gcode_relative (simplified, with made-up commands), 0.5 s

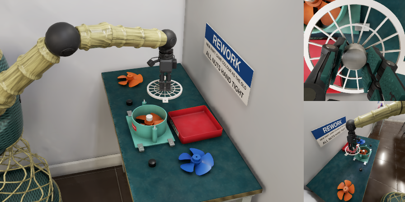R 856 -279 169, -1 0 -100, 36 93 0, 37. Camera 319 -1510 1025, 29 76 -58, 93 -36 0

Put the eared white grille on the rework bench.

G91 G1 X77.1 Y62.6 Z-32.8 A-0.4 B0.0 C-11.0 S33.2
